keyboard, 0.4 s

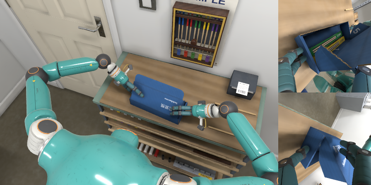R 105 926 489, -75 59 31, -66 -72 -22, 80, tips 0 -50 145, 12 48 147, -12 47 146. L -94 925 609, 62 71 -33, 40 -65 -64, 97, tips 0 55 146, 12 -63 146, -12 -56 147. Base. Camera 1855, -8 83 55, 100 9 0

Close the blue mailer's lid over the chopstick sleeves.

R> a2 r2 w11 k9 e10 x15 thumb 0 1 1 L> d10 r1 w5 k5 q8 j7 x14 index 0 -2 0 middle 0 1 0
